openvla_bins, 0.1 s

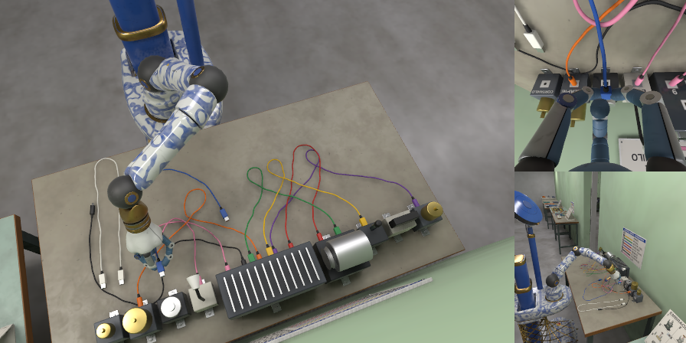R -266 250 957, 12 81 57, 96 5 -27, 16, tips 0 -5 144, 14 17 141, 18 -11 95. Base. Camera 1086, 2 -40 -92

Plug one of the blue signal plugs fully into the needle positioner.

129 137 137 127 130 127 1 128 128 128 128 128 128 128 128 128 128 128 128
